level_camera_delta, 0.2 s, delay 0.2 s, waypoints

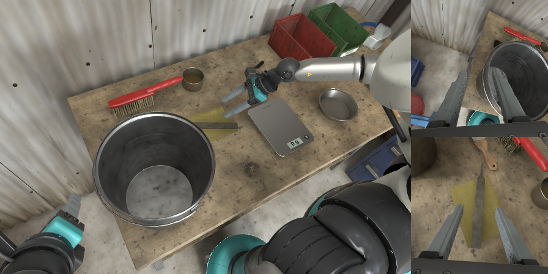R 150 736 556, -65 76 -5, -6 2 100, 54. L -180 476 126, -23 77 59, 61 -36 71, 42. Camera 1758, 9 86 51, 99 -11 0

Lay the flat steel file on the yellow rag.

done
